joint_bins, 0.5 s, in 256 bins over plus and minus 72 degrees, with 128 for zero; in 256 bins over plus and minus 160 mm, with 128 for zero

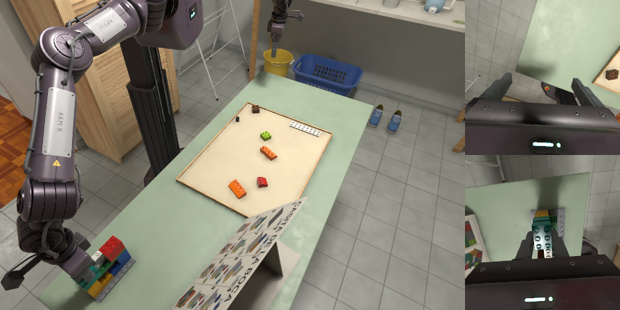R joints 69 101 -116 45 -55 34 -27, 88 -798 112, 0 0 -100, -95 33 0, 31. L joints -48 130 27 120 -54 10 149, 403 280 178, 0 0 -100, 0 -100 0, 110. Torso joints 801. Base. Camera 478 -962 795, -14 66 -74, 97 22 1

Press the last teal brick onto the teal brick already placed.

129 124 117 126 138 134 135 0 128 129 129 128 128 128 129 255 128 128 128 128
